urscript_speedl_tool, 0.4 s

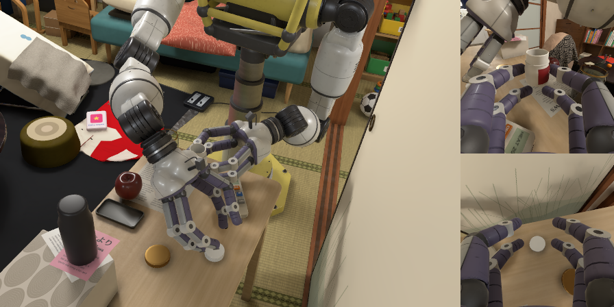R 50 888 721, 61 67 -42, -57 0 -82, 71, tips 29 -48 235, 29 48 235, -29 49 234, -29 -48 235. L -6 890 973, -84 17 -51, -52 0 85, 51, tips 29 37 235, 29 -39 235, -29 -24 231, -29 25 231. Camera 986, 6 65 76, 100 -9 0

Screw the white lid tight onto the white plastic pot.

speedl(in_tool([-0.005, -0.001, 0.008, 0.00, 0.00, 0.00]), a=5) # right
rq_move(165) # right
set_thumb([0.000, 0.000, 0.000]) # right
set_index([0.000, 0.000, 0.000]) # right
set_middle([0.000, 0.000, 0.000]) # right
set_ring([0.000, 0.000, 0.000]) # right
speedl(in_tool([0.000, 0.000, 0.000, 0.00, 0.00, 0.00]), a=5) # left
rq_move(210) # left
set_thumb([0.000, -0.015, -0.006]) # left
set_index([0.000, 0.024, -0.009]) # left
set_middle([0.000, 0.024, -0.009]) # left
set_ring([0.000, -0.023, -0.009]) # left
